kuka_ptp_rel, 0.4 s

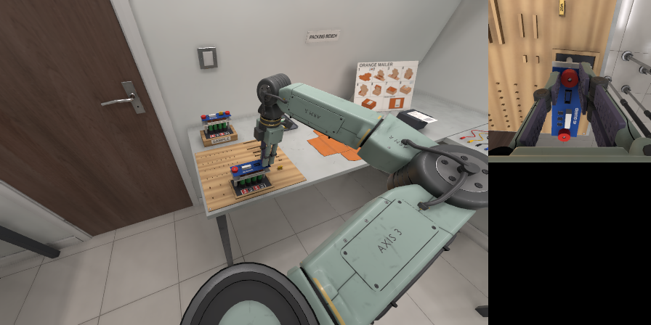R joints 61 107 -80 107 -70 95 109, 685 -40 112, 0 0 -100, -87 -49 0, 24. Torso joints 591. Base. Head 4 44. Camera 237 6 518, 72 5 -70, 7 -100 0

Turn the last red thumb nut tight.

PTP_REL {A1 -0.92, A2 -4.35, A3 3.27, A4 0.16, A5 -3.11, A6 4.26, A7 -47.95}
